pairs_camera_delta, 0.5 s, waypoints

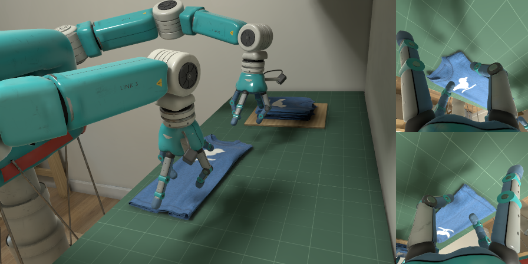R -23 89 597, 8 86 50, -85 -20 49, 44, tips 0 -29 123, 92 0 112, 0 29 123, -96 0 108. L 141 -40 855, -2 94 35, 85 20 -49, 45, tips 0 29 123, 95 0 110, 0 -29 123, -96 0 109. Base. Camera 393, -11 -92 -37

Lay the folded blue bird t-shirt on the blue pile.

R: position x=+0 y=+0 z=+0 rotation rx=+0.0 ry=-0.1 rz=+0.1 thumb thumb_x=+0 thumb_y=+0 thumb_z=+0 index index_x=+4 index_y=+0 index_z=-4 middle middle_x=+0 middle_y=+0 middle_z=+0 ring ring_x=+0 ring_y=+0 ring_z=+0 | L: position x=+0 y=+0 z=+0 grip=-1 thumb thumb_x=+0 thumb_y=+0 thumb_z=+0 index index_x=+2 index_y=+0 index_z=-2 middle middle_x=+0 middle_y=+0 middle_z=+0 ring ring_x=+0 ring_y=+0 ring_z=+0 | base forward=+0 left=-3 turn_left=+3.0
